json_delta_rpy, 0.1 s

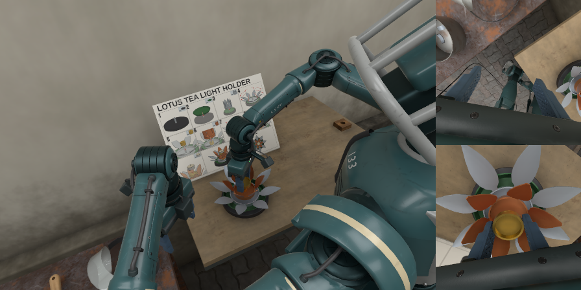R 405 78 943, 1 0 -100, -39 92 0, 44. L 341 343 1053, -1 1 -100, 38 -92 -2, 84. Base. Camera -4 452 1571, 62 -45 -64, -66 -75 -11

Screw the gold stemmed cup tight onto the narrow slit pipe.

{"right": {"position": {"x": -0.1, "y": 0.0, "z": 0.0}, "rotation": {"roll": 0.0, "pitch": -0.2, "yaw": -12.8}, "grip": 0.31}}
